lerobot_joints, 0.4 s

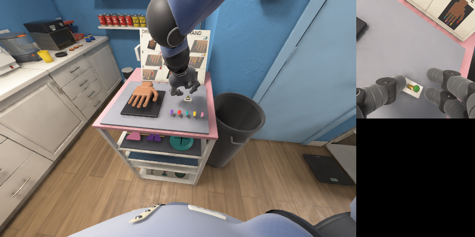R joints 145 8 -124 132 -60 2 -88, 636 -20 84, 53 -14 -84, 29 -90 33, 27, tips 0 -25 177, 15 25 178, -15 25 178. Torso joints 477. Camera 133 0 431, 67 2 -74, 3 -100 0
{"j1.pos": 145.3, "j2.pos": 8.0, "j3.pos": -124.4, "j4.pos": 132.3, "j5.pos": -59.8, "j6.pos": 1.7, "j7.pos": -88.2, "grip.pos": 18, "thumb_x.pos": 0.0, "thumb_y.pos": -25.2, "thumb_z.pos": 176.8, "index_x.pos": 15.2, "index_y.pos": 24.6, "index_z.pos": 178.3, "middle_x.pos": -15.2, "middle_y.pos": 24.6, "middle_z.pos": 178.3, "t1.pos": 477.2}

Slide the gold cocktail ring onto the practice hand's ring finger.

{"j1.pos": 143.3, "j2.pos": 8.7, "j3.pos": -125.7, "j4.pos": 133.2, "j5.pos": -59.3, "j6.pos": -1.5, "j7.pos": -88.4, "grip.pos": 7, "thumb_x.pos": 0.0, "thumb_y.pos": -15.5, "thumb_z.pos": 175.4, "index_x.pos": 15.2, "index_y.pos": 15.5, "index_z.pos": 176.9, "middle_x.pos": -15.2, "middle_y.pos": 15.5, "middle_z.pos": 176.9, "t1.pos": 477.2}
